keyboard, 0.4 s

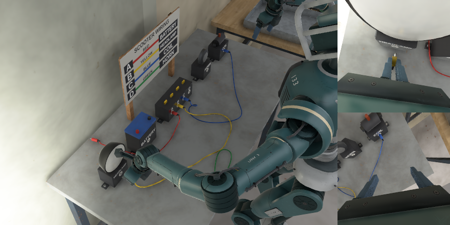R 424 912 1344, -13 98 17, 79 0 61, 88. L -142 1085 688, -34 91 21, 53 0 85, 11. Base. Camera 1133, 0 73 68, 100 0 0

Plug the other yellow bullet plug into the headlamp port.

L> a3 s1 x11
